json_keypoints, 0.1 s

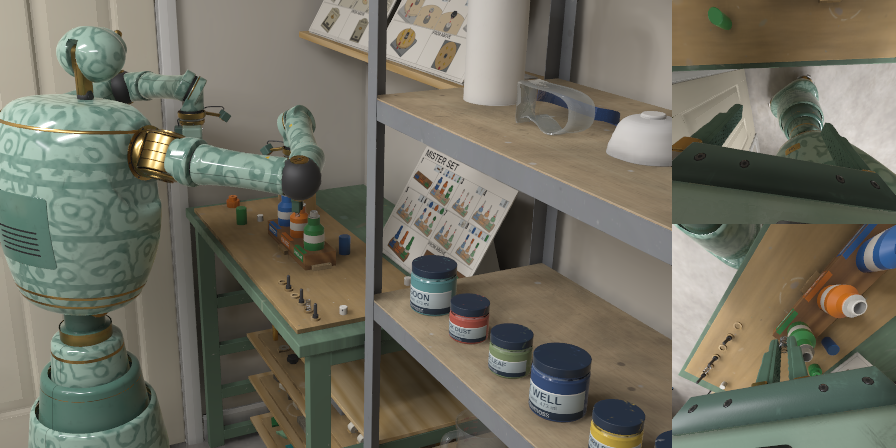R 373 -379 168, 1 1 -100, 95 31 1, 11. L 327 -94 231, 0 0 -100, -76 -64 0, 110. Base. Camera -1300 -1532 873, 80 50 -35, 53 -85 0
{"right": {"points": [372.7, -380.3, 288.3, 358.5, -383.7, 168.2, 388.1, -374.2, 168.5]}, "left": {"points": [326.7, -94.7, 350.8, 276.8, -136.3, 230.7, 376.3, -52.6, 230.8]}, "base": [0.0, 0.0, 0.000]}

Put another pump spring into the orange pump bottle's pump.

{"right": {"points": [413.8, -353.3, 305.8, 402.1, -356.6, 185.7, 427.6, -348.3, 185.9]}, "left": {"points": [326.8, -94.4, 350.8, 276.8, -136.1, 230.9, 376.3, -52.4, 230.8]}}
